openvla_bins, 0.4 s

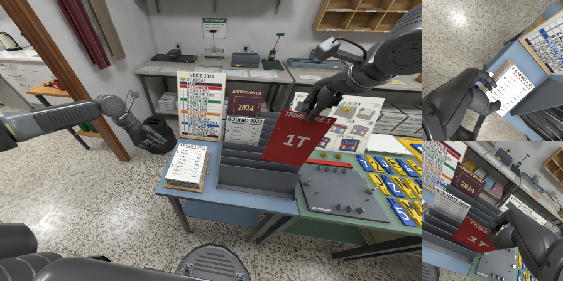R 280 -70 404, -7 73 68, 20 -66 73, 0, tips 15 41 124, 24 53 125, 8 53 125, -10 41 58, -21 40 53. L -208 8 597, 83 47 30, 49 -37 -79, 33, tips 15 -23 124, 24 -71 125, 6 -71 125, -10 -41 65, -22 -40 59. Base. Head 8 45. Camera 600, 0 -71 -71

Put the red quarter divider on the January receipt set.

67 121 137 92 117 162 0 128 128 128 128 128 128 128 128 128 128 129 126 128 129 127 147 107 103 154 175 137 88 128 128 128 128 128 128 128 128 128 128 128 128 128 128 128 128 128 128 128 128
